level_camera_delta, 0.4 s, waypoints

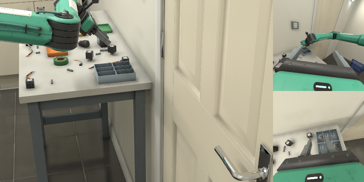R -128 575 1695, 68 72 15, 21 0 -98, 49. L -533 366 1778, 82 7 -57, -57 -2 -82, 110. Camera 714, -1 43 90, 100 2 0

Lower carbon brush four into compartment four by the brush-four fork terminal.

R487477497500500500500 L500500500500500500500
